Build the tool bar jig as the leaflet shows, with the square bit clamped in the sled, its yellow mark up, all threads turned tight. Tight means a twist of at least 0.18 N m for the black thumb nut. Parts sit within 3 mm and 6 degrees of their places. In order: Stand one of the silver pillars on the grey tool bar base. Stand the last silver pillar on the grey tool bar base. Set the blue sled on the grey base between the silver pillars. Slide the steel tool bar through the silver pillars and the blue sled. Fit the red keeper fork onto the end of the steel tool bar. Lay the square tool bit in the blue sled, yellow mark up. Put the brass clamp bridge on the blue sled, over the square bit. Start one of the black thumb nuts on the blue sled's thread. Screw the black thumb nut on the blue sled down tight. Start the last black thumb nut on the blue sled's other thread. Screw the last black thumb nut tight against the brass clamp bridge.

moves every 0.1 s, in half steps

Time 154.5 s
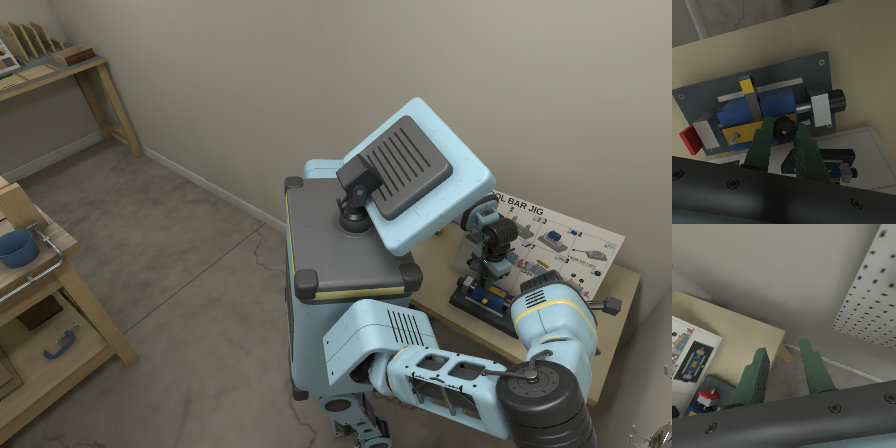C543 R625704366563577496494501400034e559634303 L602758452500600500465500594023e561698517

L498502501499608502500
L498502501499608502500
L498502499499608502500
L498502499499608502500e504486499
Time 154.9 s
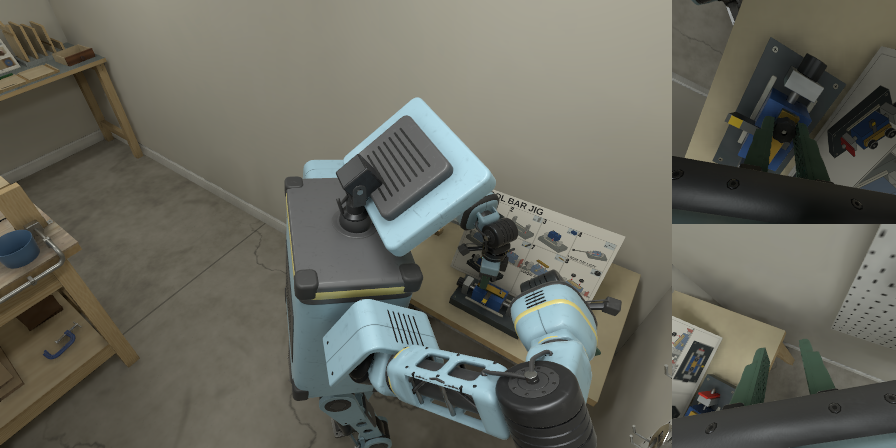C543 R625704366563577496494501400034e559634303 L602758452499600500545500590023e562696517

L499502502499600502500
L499502502500562500500
hold
hold
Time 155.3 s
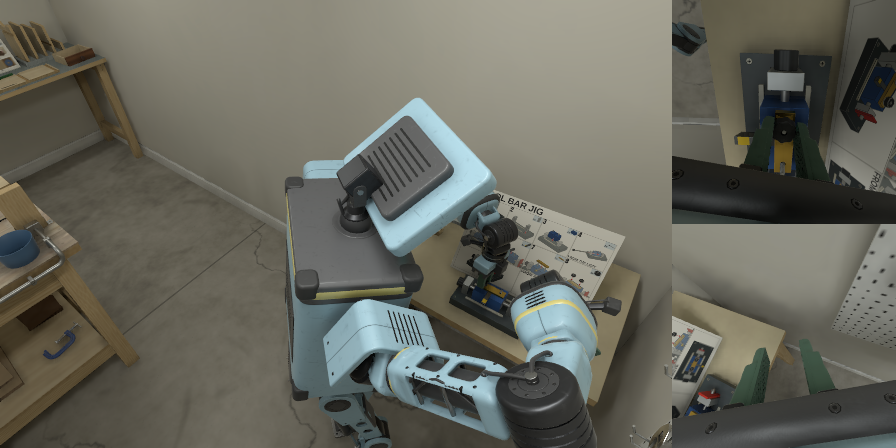C543 R625704366563577497494501400034e559634303 L602758452500600500575500567023e562694517

L499502502500500500500
hold
L499502502499492502510
L499502502499454502500
L500500500500412500500
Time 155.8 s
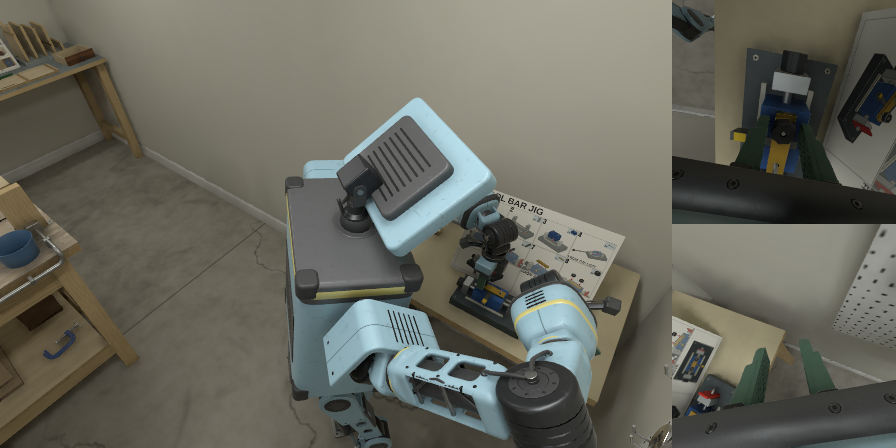C543 R625704366563577496494501400034e559634303 L602758452499600500557501582033e562694517

L500500500502396499500
L500500500502394501500
L501498498500392500500
L502500501500392500500
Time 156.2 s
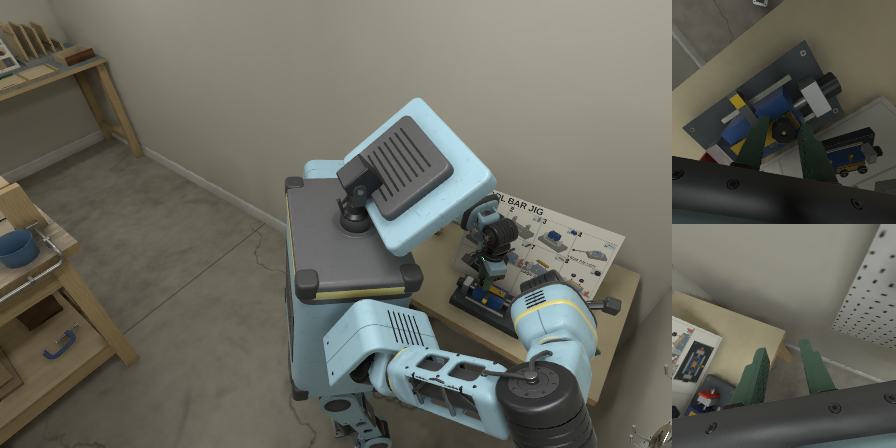C543 R625704366563577497494501400034e559634303 L602758452499600500479500598033e562696517

L500502500500394500500
L500500500500394500500
L500500500502392501500
L500500500502392501500
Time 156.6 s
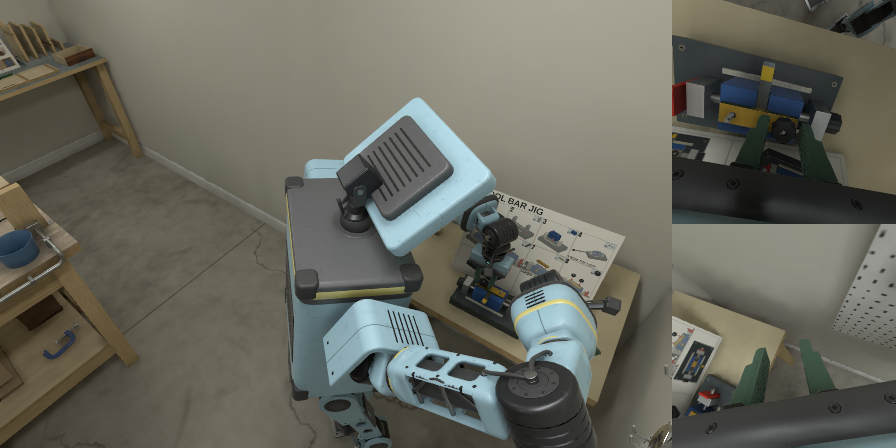C543 R625704366563577497494501400034e559634303 L602758452498600500414499551033e561699517

L501500498501394498500e498504499
L500500500501394498500
L500500500500392500500
L500502500500392500500
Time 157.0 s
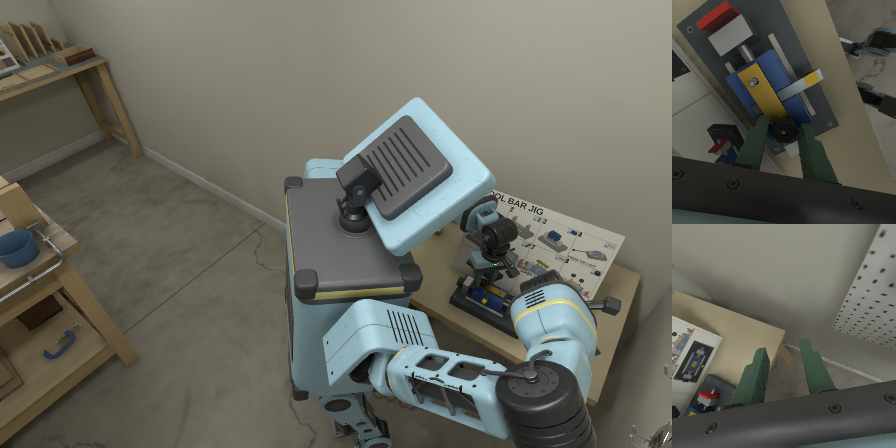C543 R625704366563577496494501400034e559634303 L602758452499600500404499473033e561700517

L500500500502394501500
L500500500502394501500
L501500498500392500500
L500500500500392500500
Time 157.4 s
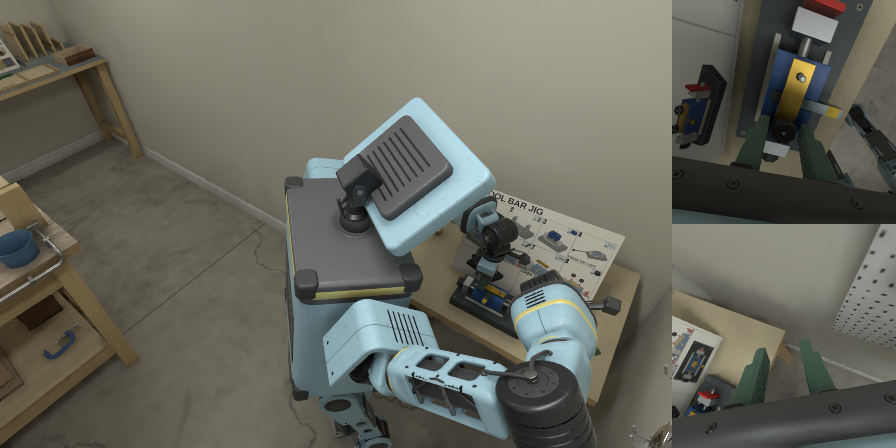C543 R625704366563577496494501400034e559634303 L602758452499600500454499411033e560703516

L500500500500392500500
L500500500500394500500
L500500500502394501500e499506498
L500500500502392501500
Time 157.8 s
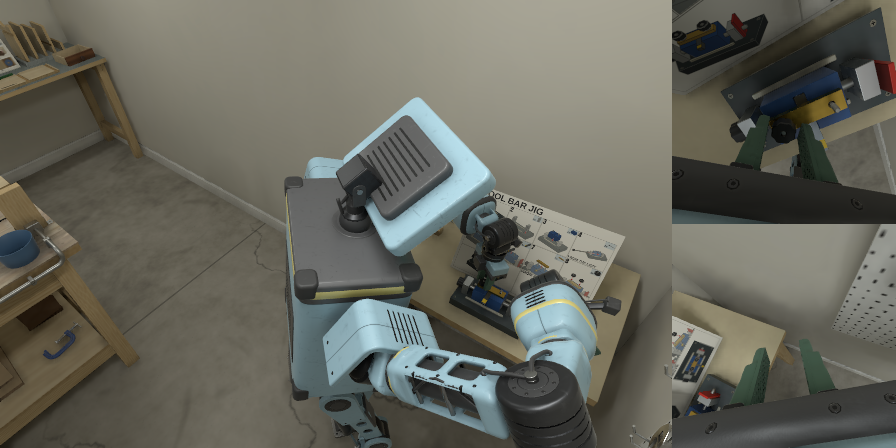C543 R625704366563577497494501400034e559634303 L602758452499600500533500406033e560706516

L500500500500392500500
L500502500500394500500
L502500501502394501500
L500500500502392501500
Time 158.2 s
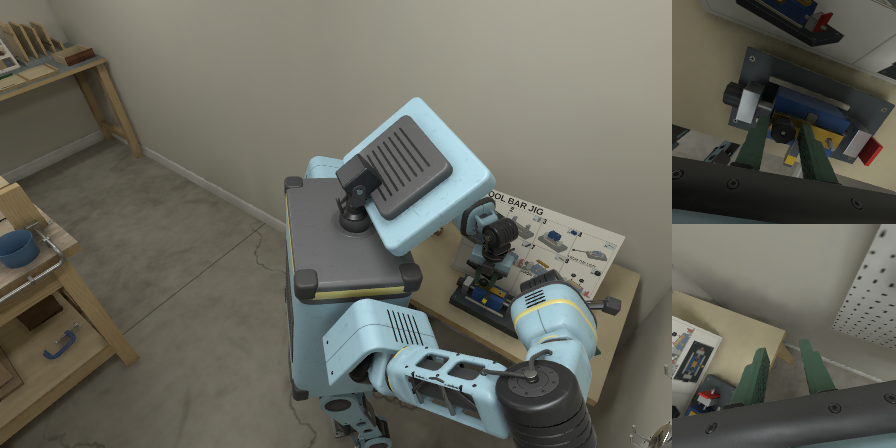C543 R625704366563577496494501400034e559634303 L602758452499600500592501460033e559709515

L500500500500392500500
L500498500500400500480
L500500500500436500500
L501500498500480500500
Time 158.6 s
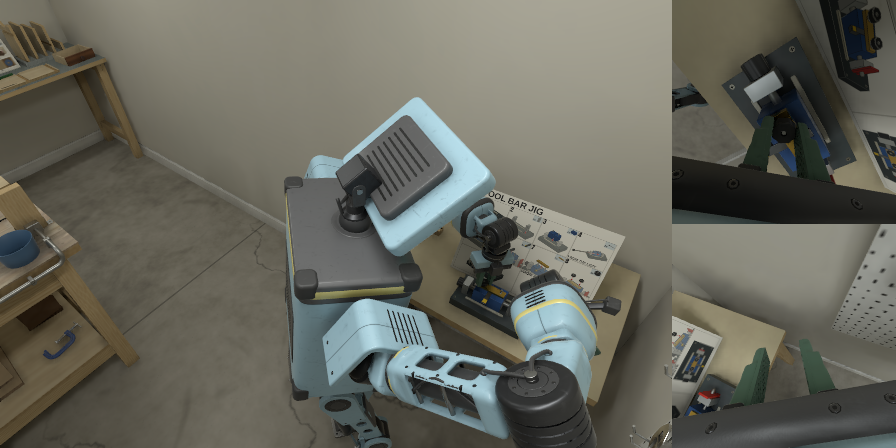C543 R625704366563577496494501400034e559634303 L602758452499600500598501518024e558713514

L500500500500538500500
L500500500500586500500
L500500500500606500500
L500500500500608500500
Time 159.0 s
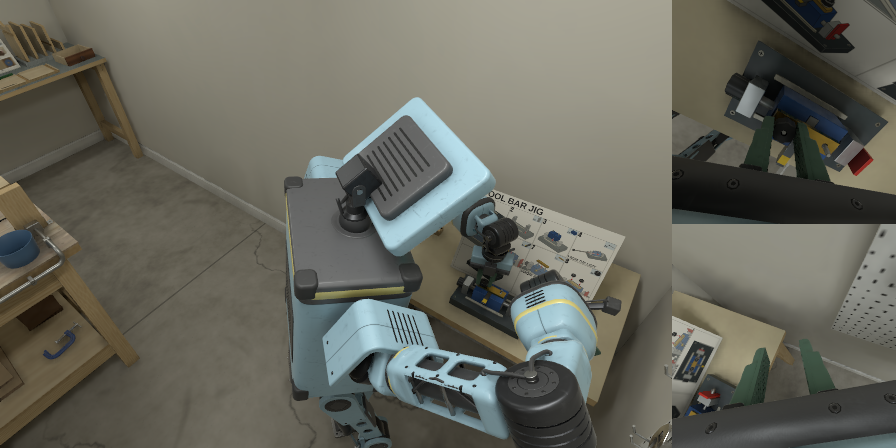C543 R625704366563577496494501400034e559634303 L602758452499600500590501457023e559710515

L500500500500608500500
L500502500500608500500
L500502500498608499500
L500502500498608499500
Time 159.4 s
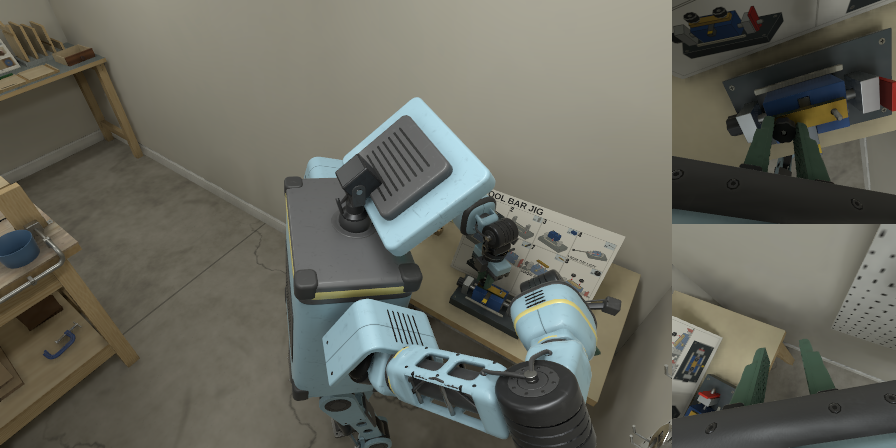C543 R625704366563577496494501400034e559634303 L602758452499600500529500404023e560707515

L500502500498608499500
L500502500498608499500
L500502500498608499500
L500502500498606499500
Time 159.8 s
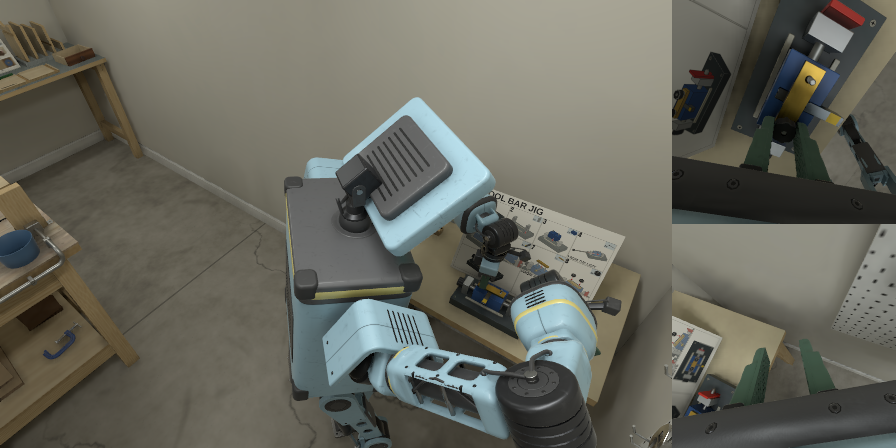C543 R625704366563577496494501400034e559634303 L602758452499600500450500413023e560704516

L500502500498606499500
L500502500499608502500
L498502499499608502500
L498502499498608501500
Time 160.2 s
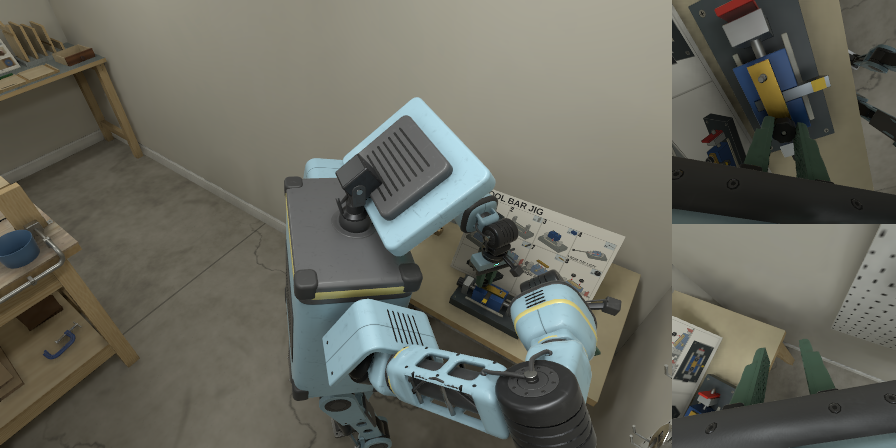C543 R625704366563577496494501400034e559634303 L602758452499600501403499477023e561701516

L498502499498608501500
L498502499498608501500
L498502499499608502500
L498502499499608502500
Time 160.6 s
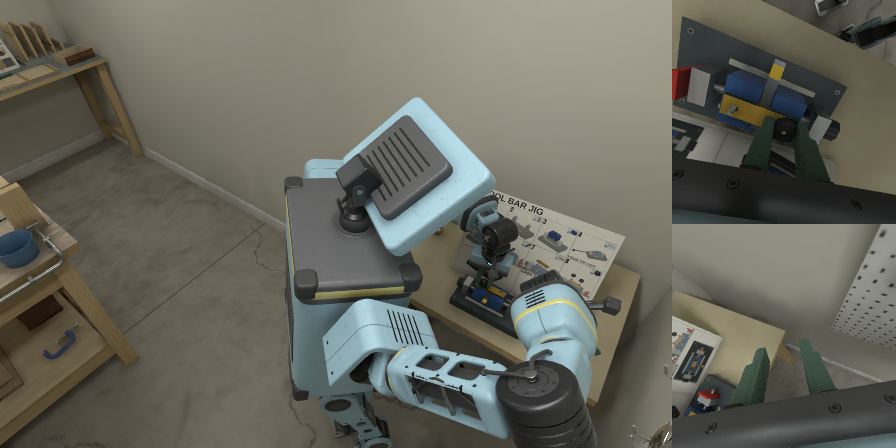C543 R625704366563577496494501400034e559634303 L602758452500600500417500556023e561699516

L498502499499608502500
L498502499499608502500e504486501
L498502499499608502500
L498502501499608502500
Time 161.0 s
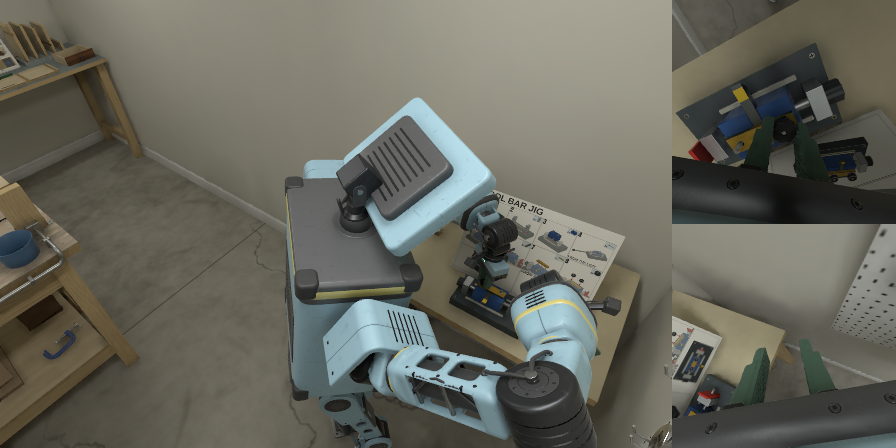C543 R625704366563577496494501400034e559634303 L602758452500600500485500599023e562696517

L498502501499608502500
L498502499499608502500
L498502499499608502500
L498502499499600502500
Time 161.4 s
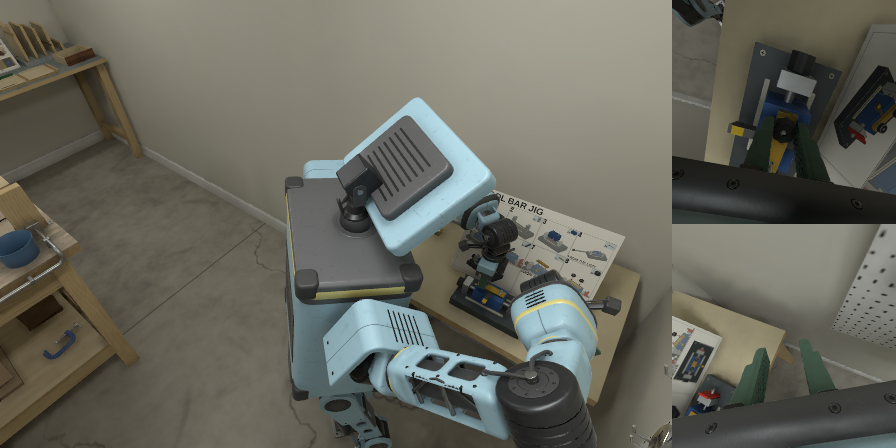C543 R625704366563577497494501400034e559634303 L602758452500600500561500579023e562695517

L498502499499562502500
L498502499499522502500
hold
hold
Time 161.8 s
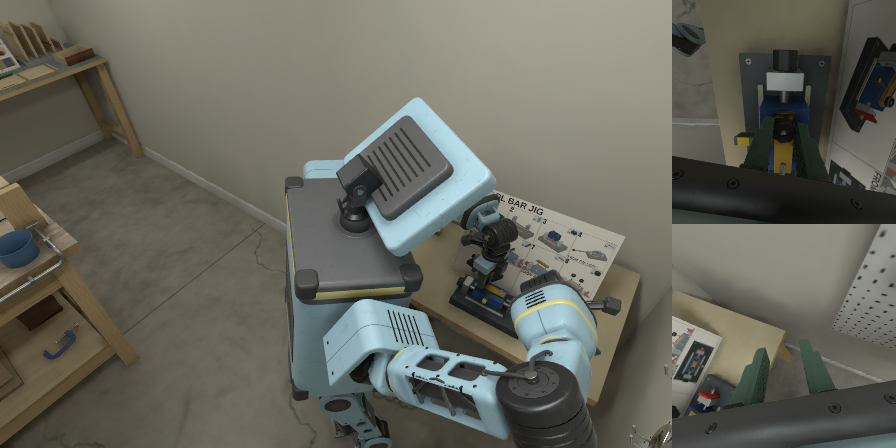C543 R625704366563577496494501400034e559634303 L602758452500600500575500566023e562694517

L498502499499454502510
L498502499500408500500
L500502500500392500500
L502498501500390500500
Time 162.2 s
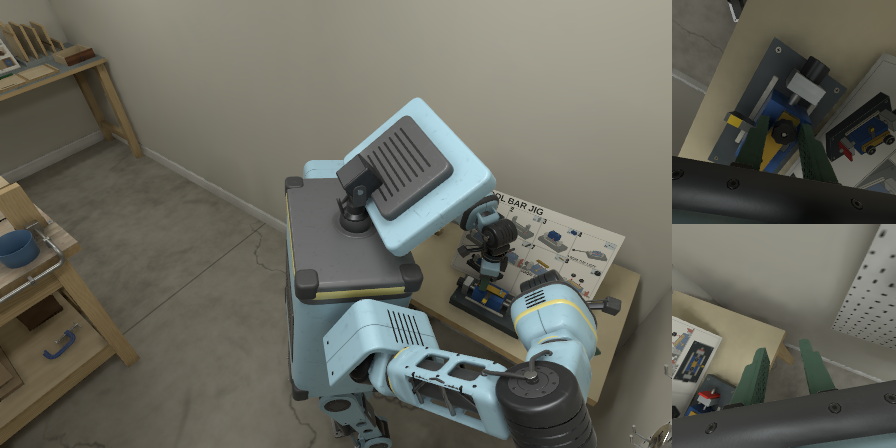C543 R625704366563577496494501400034e559634303 L602758452499600500520500598033e562696517

L502500501500392500500e500502500
L500502500500392500500
L500500500500392500500
L500500500500392500500
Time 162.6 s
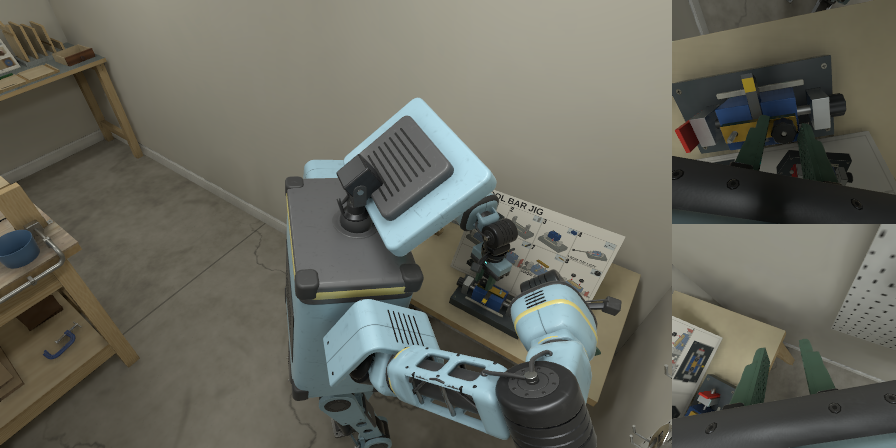C543 R625704366563577496494501400034e559634303 L602758452499600500441500581033e562697517

L500500500500392500500
L500500500500392500500
L500500500500392500500
L500500500502392501500
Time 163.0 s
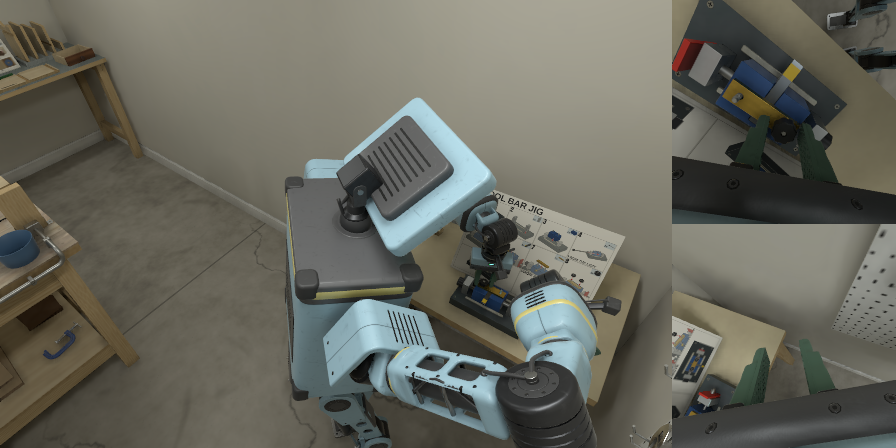C543 R625704366563577497494501400034e559634303 L602758452499600500401499512033e561700517

L500500500502394501500
L501500498500394500500
L500500500500392500500
L499500502500392500500e498504499
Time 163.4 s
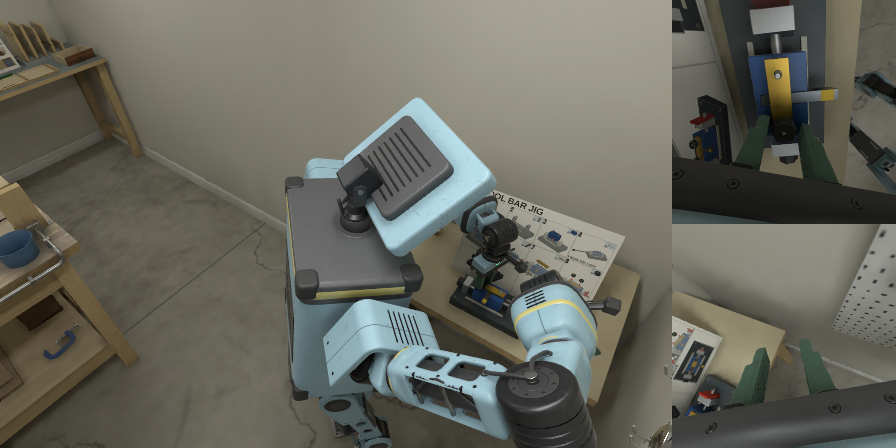C543 R625704366563577497494501400034e559634303 L602758452499600500424499436033e561702516

L500500500500392500500
L500500500500392500500
L500502500502392501500
L500500500502392501500
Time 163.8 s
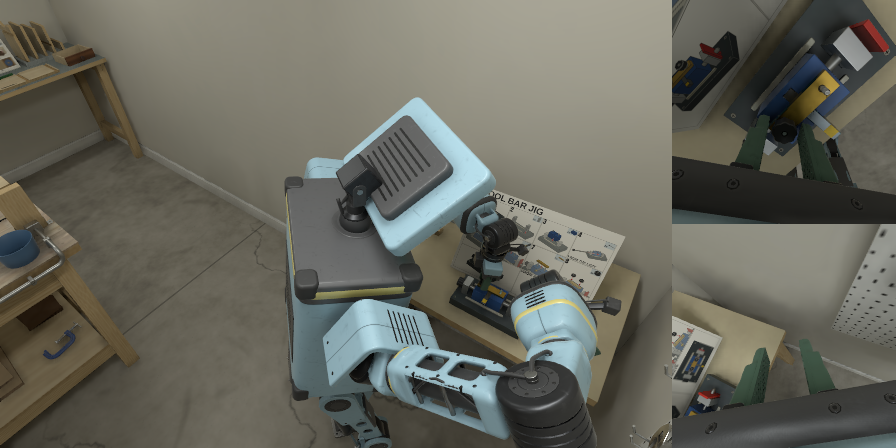C543 R625704366563577496494501400034e559634303 L602758452499600500495500400033e560704516

L501500498500392500500
L500500500500392500500
L500498500502392501500
L500500500502400501480
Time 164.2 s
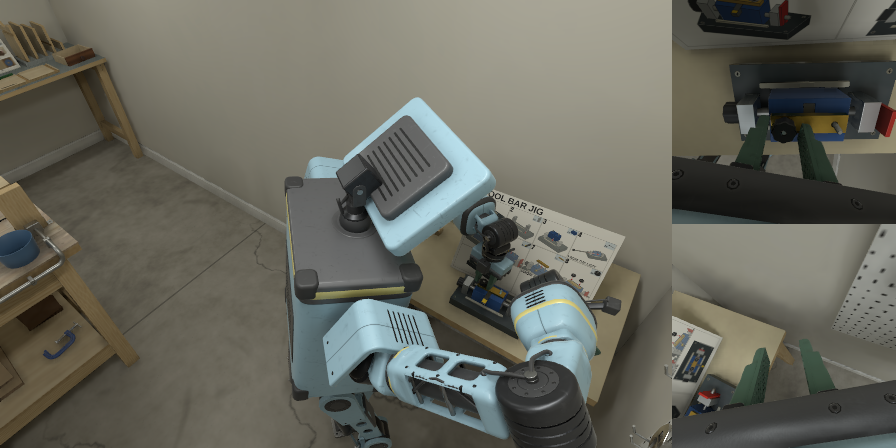C543 R625704366563577496494501400034e559634303 L602758452499600500570501428031e559708515

L500500500500436500500
L500500500500480500500
L500500500500536500500
L500502500500582500500
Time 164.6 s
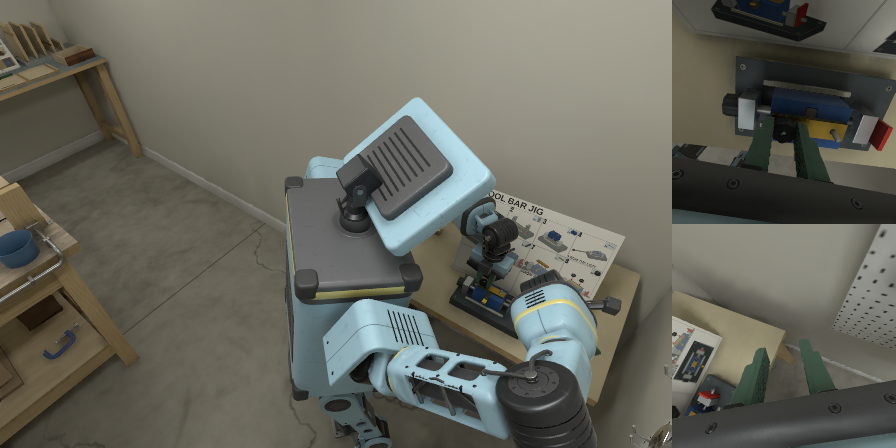C543 R625704366563577496494501400034e559634303 L602758452499600500568501427023e559708515

L500502500500600500500
L500502500500604500500
L500502500498604499500
L500502500498604499500
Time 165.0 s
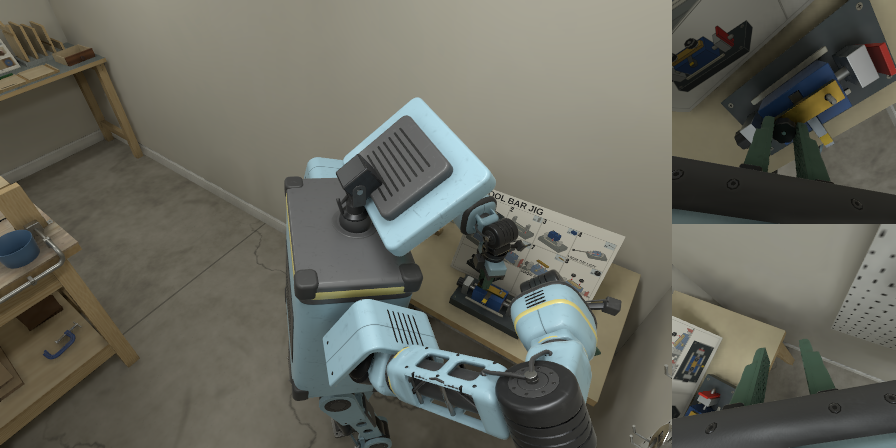C543 R625704366563577497494501400034e559634303 L602758452499600500496500400023e560705516

L500502500498604499500
L500502500498604499500
L500502500498604499500
L500502500498604499500
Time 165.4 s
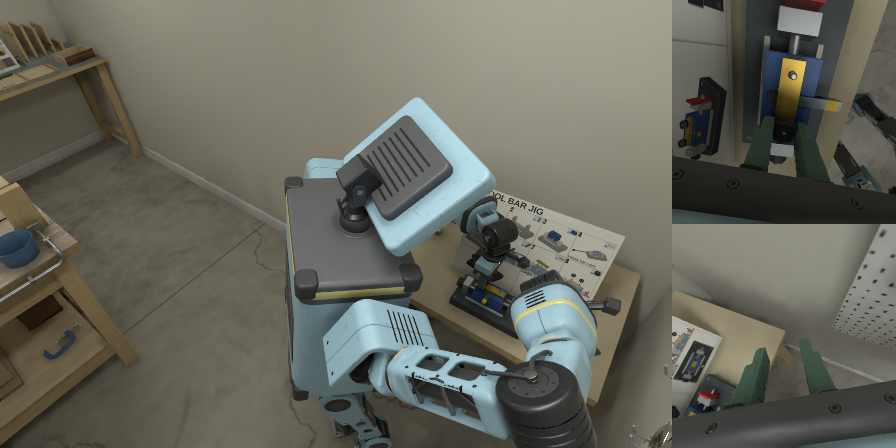C543 R625704366563577496494501400034e559634303 L602758452499600500426500433023e561703516

L500502500499604502500
L500502500499604502500
L500502500498604501500
L500502500498604501500
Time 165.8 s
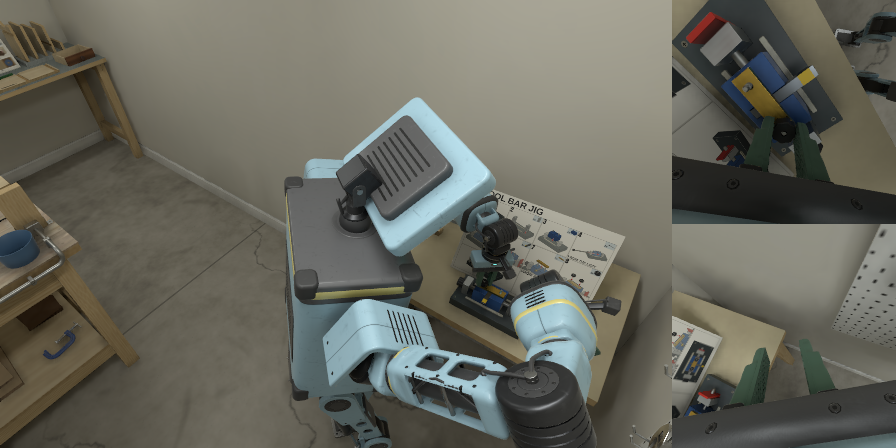C543 R625704366563577496494501400034e559634303 L602758452499600500400499505023e561700516

L498502499499604502500
L500502500499604502500
L500502500499604502500
L500502500499604502500
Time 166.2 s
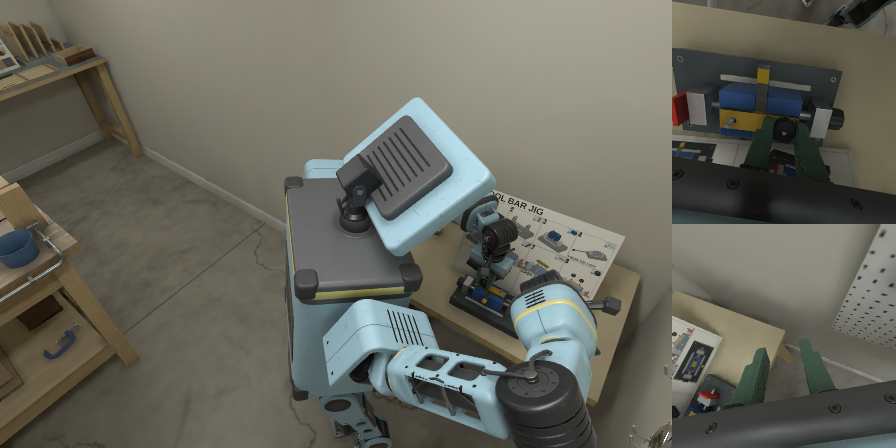C543 R625704366563577496494501400034e559634303 L602758452499600500433499575023e561698517

L500502500499604502500
L500502500499602502500
L500502500500584500500e502488501
L500502500500560500500
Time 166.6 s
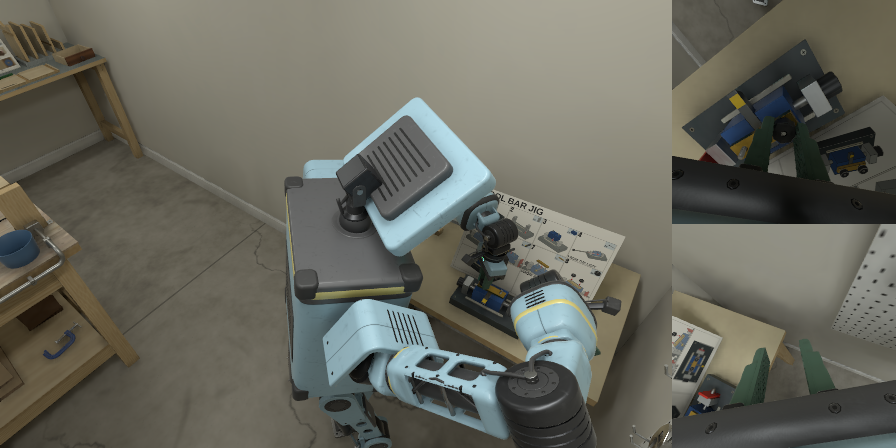C543 R625704366563577496494501400034e559634303 L602758452499600500494500600023e562696517

L500502500500534500500
hold
hold
L500502500500526500500
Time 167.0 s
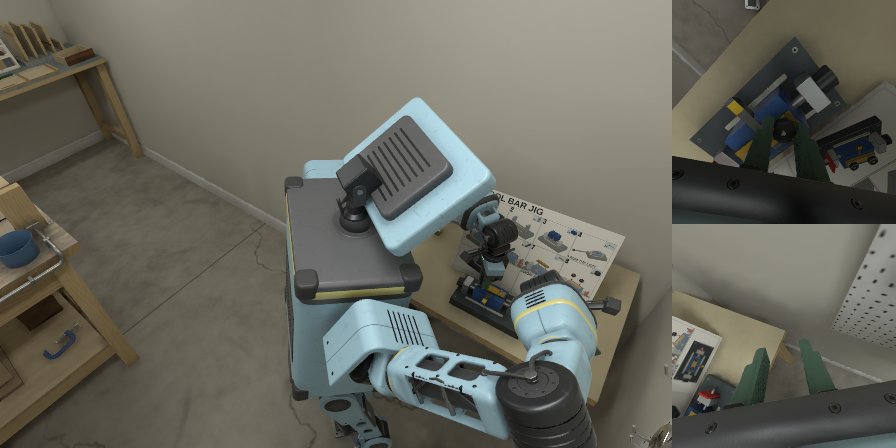C543 R625704366563577496494501400034e559634303 L602758452499600500505500600023e562696517

L500502500500550500500
L498502499500558500500
L498502499500558500500
L500502500499552502500
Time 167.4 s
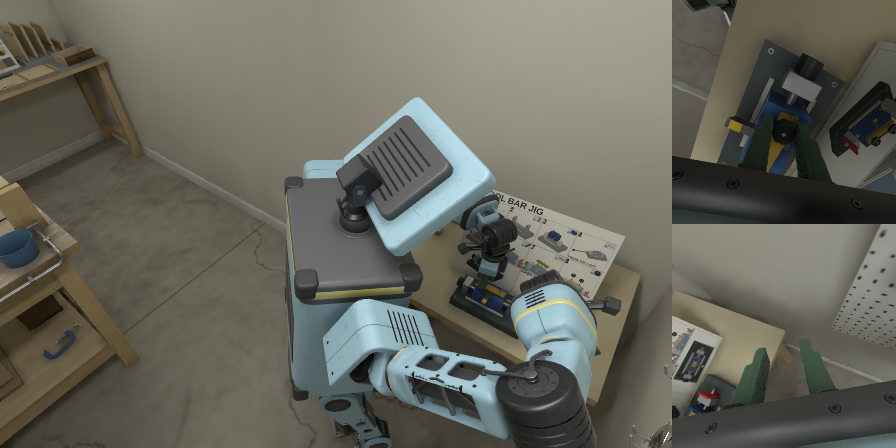C543 R625704366563577496494501400034e559634303 L602758452499600500545500589025e562695517

L500502500499542502500
L500502500500526500500
hold
hold
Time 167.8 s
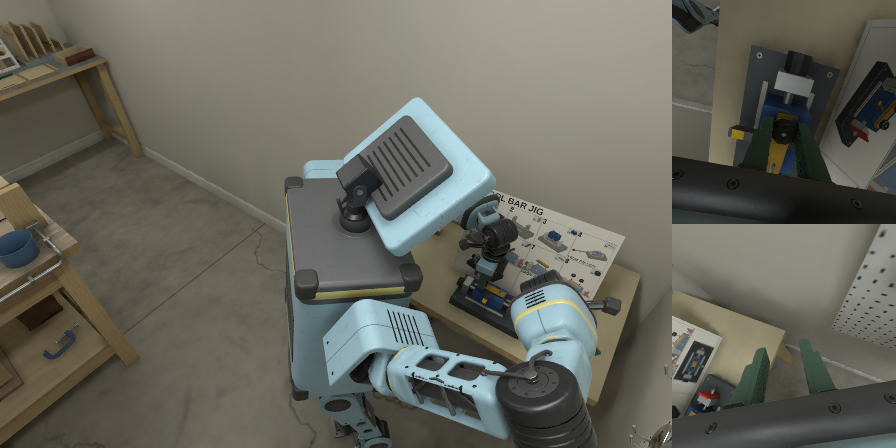C543 R625704366563577496494501400034e559634303 L602758452499600500558500581024e562695517

L501502498500460500510
L501500498500420500509
L502500501500406500500
L502500501500406500500
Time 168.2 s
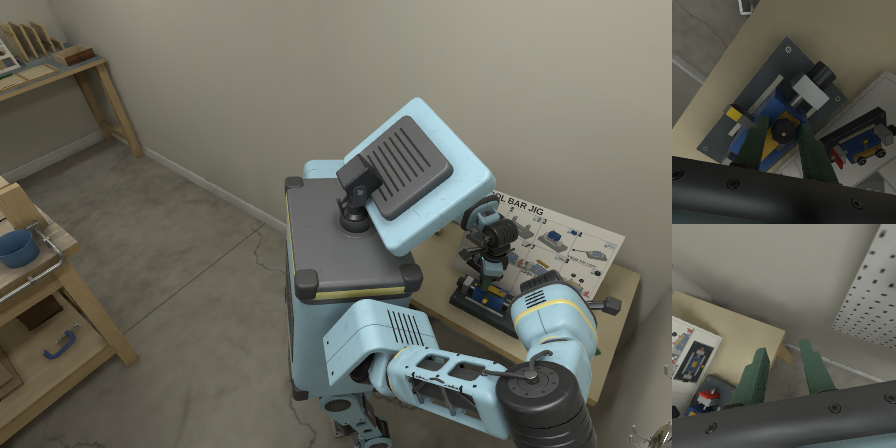C543 R625704366563577496494501400034e559634303 L602759452499600500505500600033e562696517

L500500500500406500500
L498500499500406500500
L500500500502406501500
L500500500502406501500e500500500
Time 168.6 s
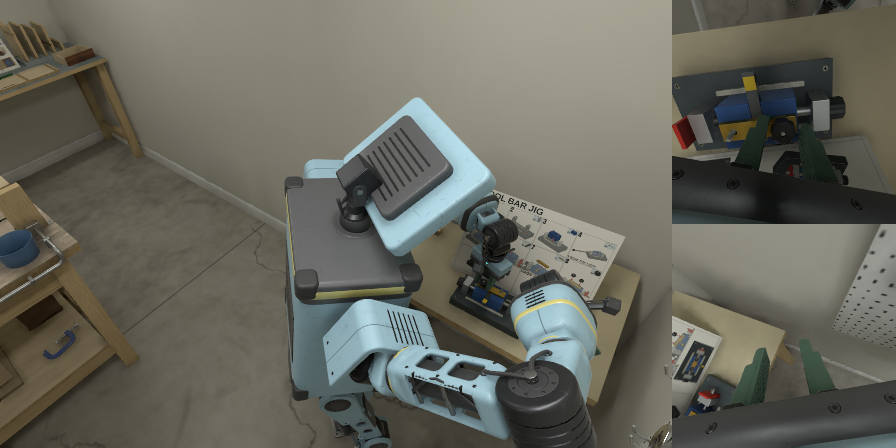C543 R625704366563577497494501400034e559634303 L602759452499600500438499579033e561698517

L500500500501406498500
L500500500501412498480
L500500500500442500500
L500500500500482500500
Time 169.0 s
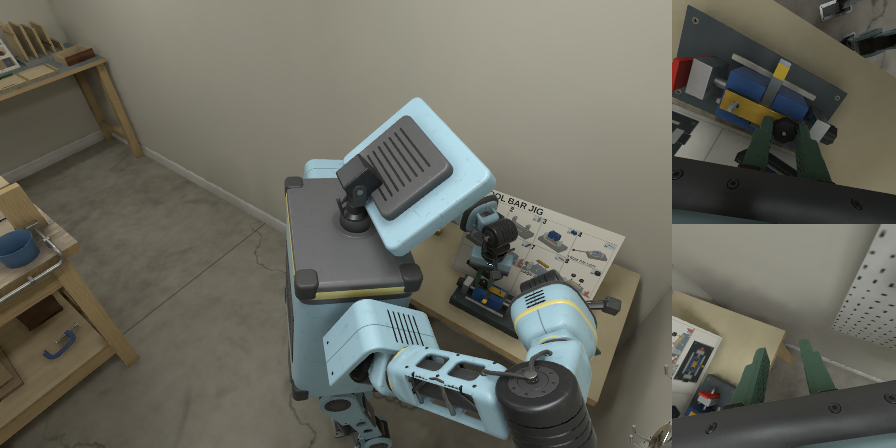C543 R625704366563577496494501400034e559634303 L602758452499600500407499537024e561699517

L500500500500528500500
L500500500500566500500
L500500500499582502500
L500500500499586502500
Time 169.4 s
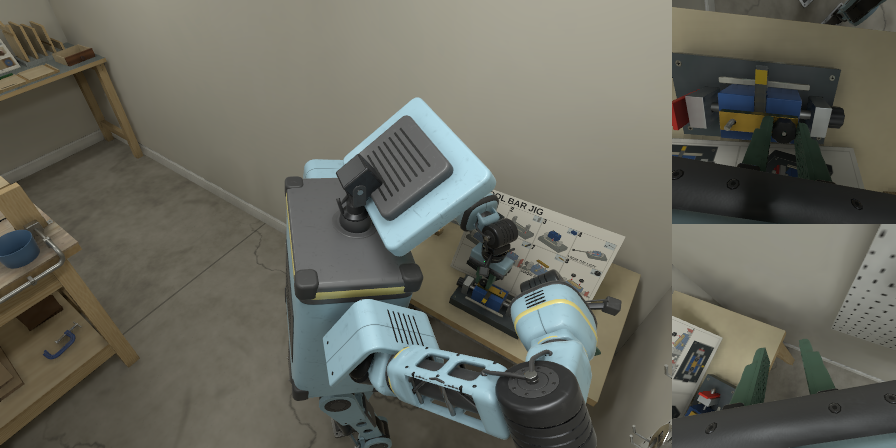C543 R625704366563577496494501400034e559634303 L602758452499600500435499576024e561698517

L500502500500584500500
L500500500500580500500
L500500500500572500500
L500500500500558500500
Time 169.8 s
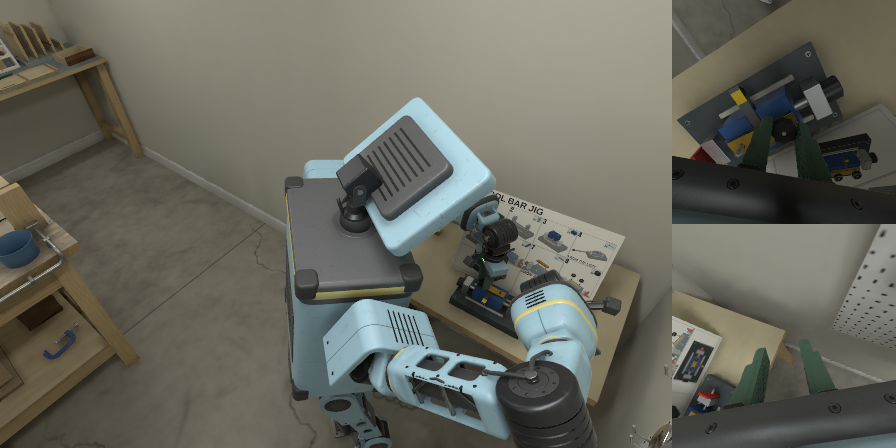C543 R625704366563577496494501400034e559634303 L602758452499600500486500599025e562696517

L498500499500532500500
hold
hold
L500500500499542502500
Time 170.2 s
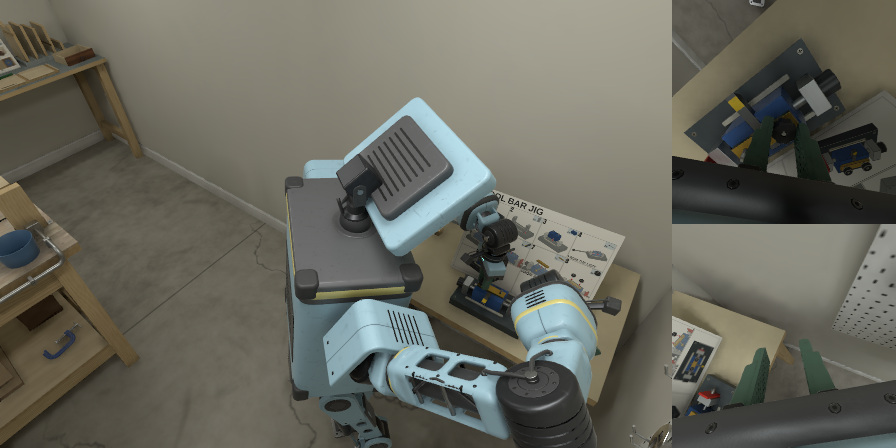C543 R625704366563577496494501400034e559634303 L602758452499600500499500600024e562696517

L500502500499584502500
L500502500498598499500
L500500500498594499500
L500500500500576500500
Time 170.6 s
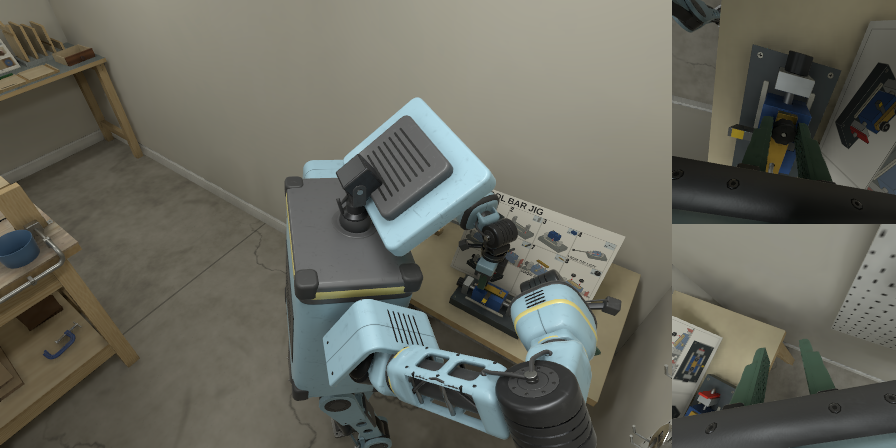C543 R625704366563577496494501400034e559634303 L602759452499600500563501578025e562695517

L501500498500552500500
L500500500500526500500
L500500500500508500500
hold
hold
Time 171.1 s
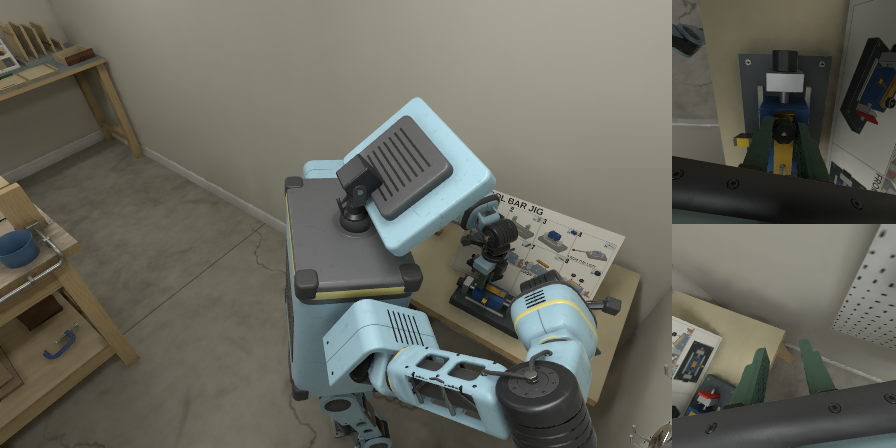C543 R625704366563577496494501400034e559634303 L602759452499600500575501566024e562694517

L500500500500460500510
L500500500500420500509
L500500500500406500500
L500500500500406500500e500500500
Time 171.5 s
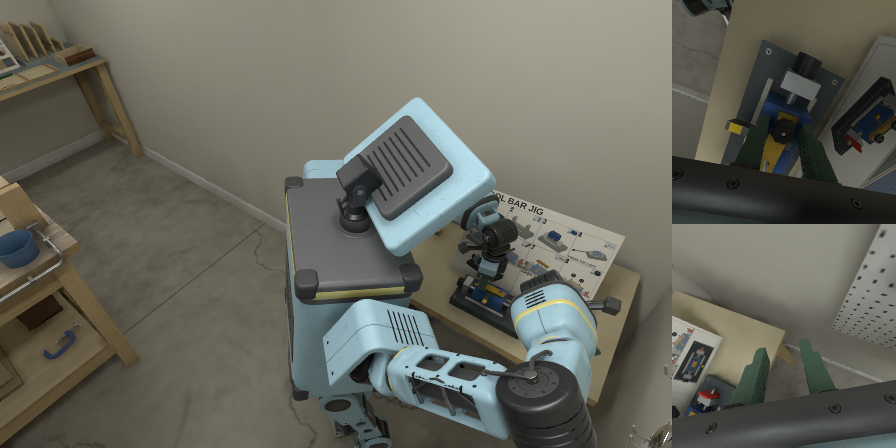C543 R625704366563577496494501400034e559634303 L602759452499600500536500593033e562696517

L500500500500406500500
L500500500502406501500
L500500500502406501500
L500500500500406500500
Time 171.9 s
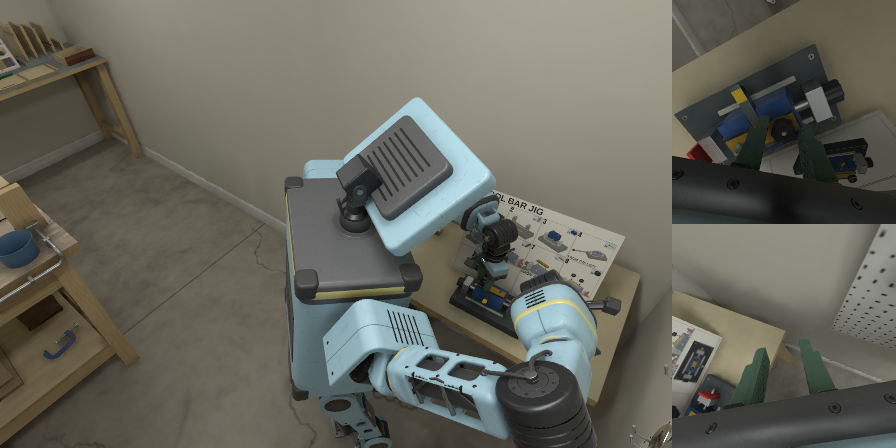C543 R625704366563577496494501400034e559634303 L602759452499600500466499594033e562696516

L500500500500406500500
L500500500500412500480
L500500500500442500500
L500500500500482500500
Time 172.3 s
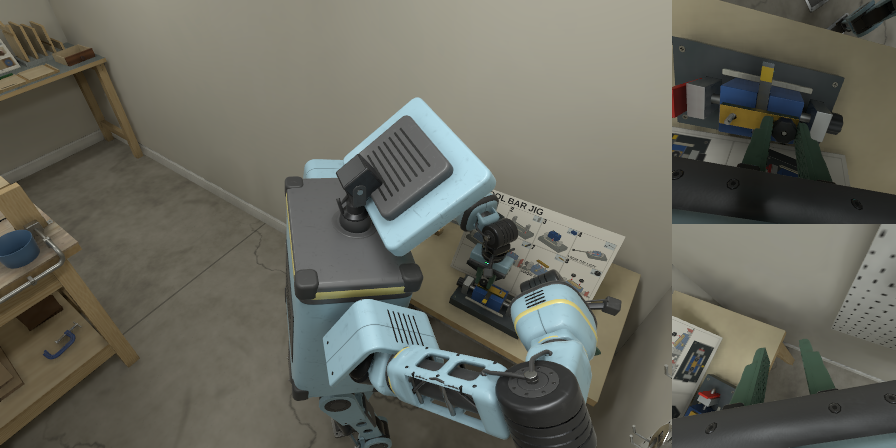C543 R625704366563577496494501400034e559634303 L602758452499600500419499558025e561698517

L500500500500528500500
L500500500500566500500
L498502499500582500500
L498502499500584500500
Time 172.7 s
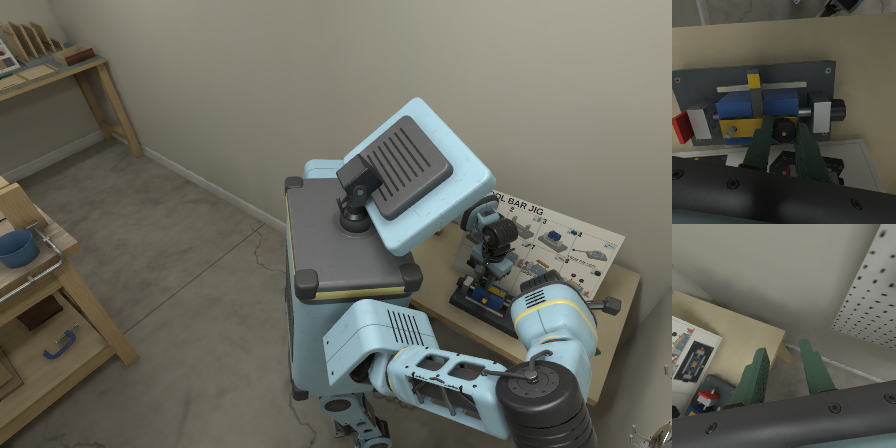C543 R625704366563577497494501400034e559634303 L602759452499600500447500585023e561697517

L500500500500584500500
L500500500500582500500
L500500500500572500500
L500500500500556500500
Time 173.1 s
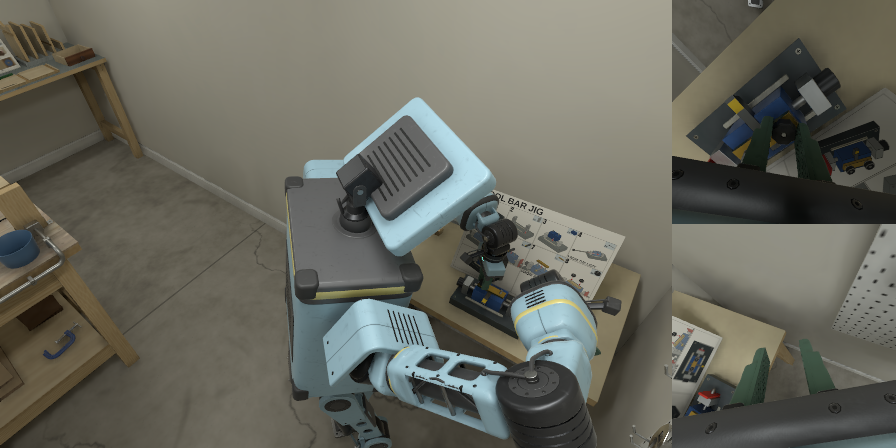C543 R625704366563577496494501400034e559634303 L602759452499600500504500600025e562696517

L500500500500532500500
hold
hold
L500500500500462500510
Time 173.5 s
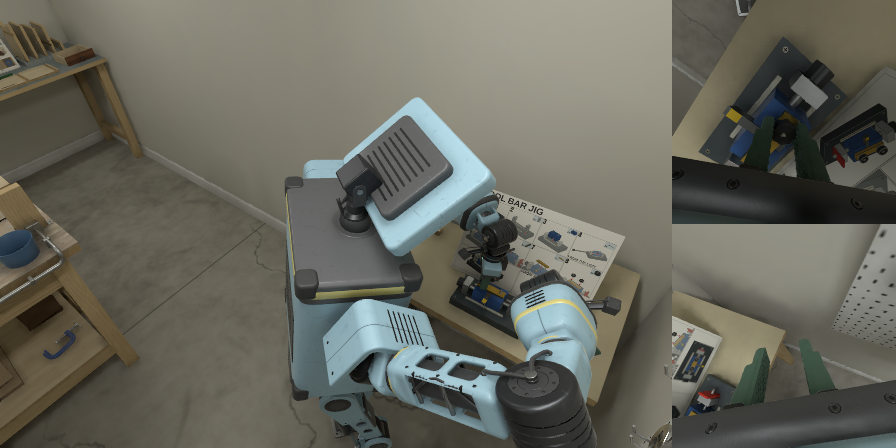C543 R625704366563577496494501400034e559634303 L602759452499600500518500598023e562696517

L500500500500424500500
L502500501500412500500
L500500500500412500500
L500500500500412500500e500500500
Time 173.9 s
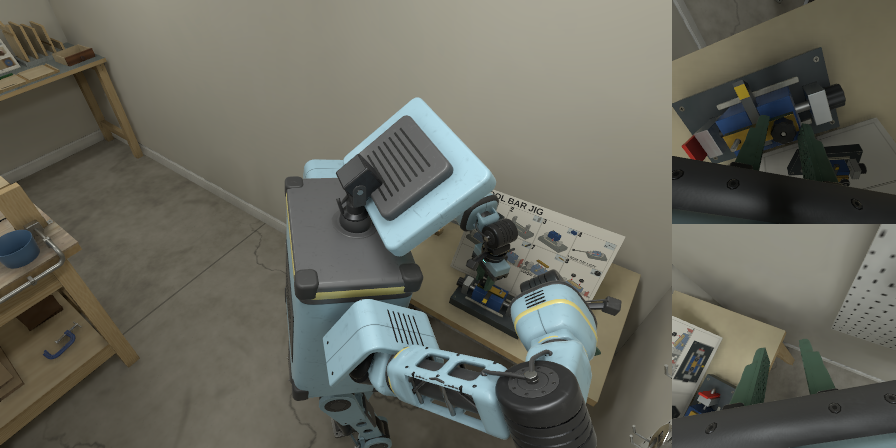C543 R625704366563577496494501400034e559634303 L602759452499600500458500591033e561698517

L500500500500418500480
L500500500500446500500
L500500500500482500500
L500500500500528500500
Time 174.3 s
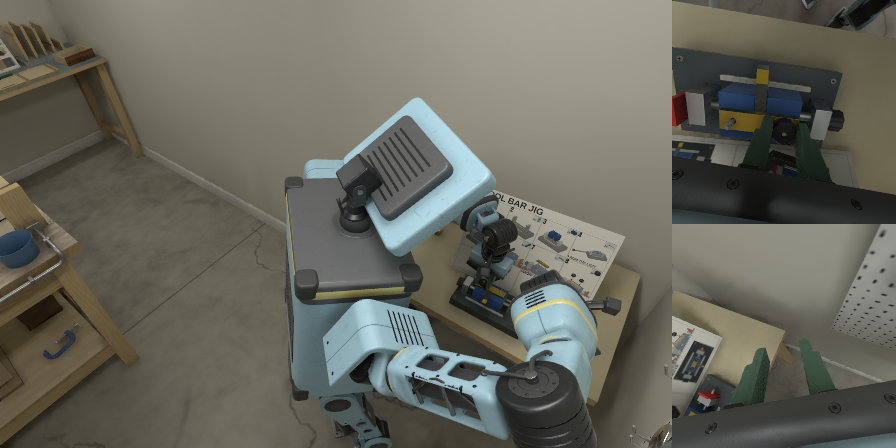C543 R625704366563577497494501400034e559634303 L602759452499600500426500567024e561698517

L500500500500566500500
L500500500500582500500
L500500500500582500500
L500500500500584500500
